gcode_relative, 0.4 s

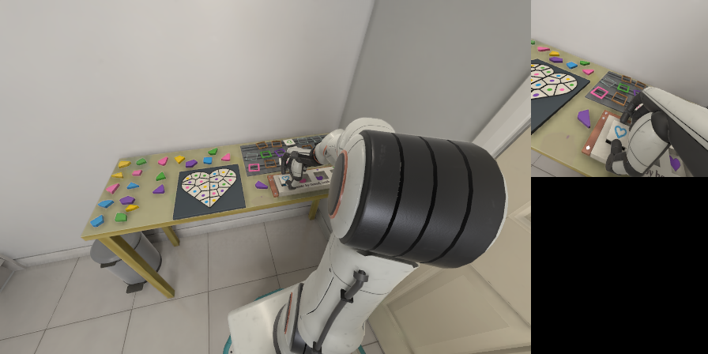R 527 -144 37, 5 31 -95, 99 -14 1, 24, tips 24 35 155, 24 98 156, 9 63 97, -14 58 86, -31 57 78. Base. Camera 18 128 603, 68 -25 -69, -34 -94 0

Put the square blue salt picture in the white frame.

G91 G1 X-0.7 Y-0.8 Z-7.6 A0.0 B0.0 C0.0 S9.0
